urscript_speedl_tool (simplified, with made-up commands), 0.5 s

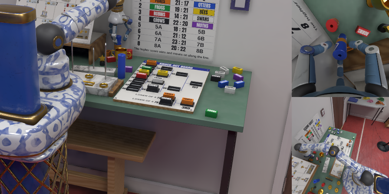R -111 669 2084, 4 100 9, -96 6 -26, 51, tips 0 -33 146, 29 16 146, -29 16 146. Base. Camera 764, 2 43 90, 100 -4 0

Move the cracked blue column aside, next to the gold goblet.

speedl(in_tool([0.000, 0.000, 0.000, 0.00, 0.00, 0.00]), a=5)
rq_move(183)
set_thumb([0.000, 0.018, 0.003])
set_index([-0.010, -0.005, 0.003])
set_middle([0.010, -0.005, 0.003])
set_base([0.000, 0.000, 0.000])
